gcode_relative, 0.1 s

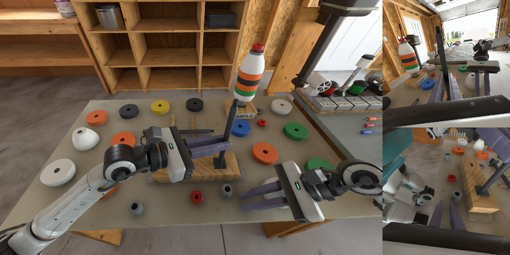R 294 -152 25, 2 72 -69, 100 -3 0, 20. L 405 -88 162, 36 -91 -20, -93 -37 0, 15. Base. Head 0 46. Camera 150 0 489, 69 0 -72, 0 -100 0

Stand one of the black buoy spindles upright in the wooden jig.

T1 G91 G1 X6.0 Y-11.0 Z8.7 A0.0 B0.0 C-0.8 S59.9
T2 G91 G1 X0.0 Y0.0 Z0.0 A0.0 B0.0 C0.0 S35.8
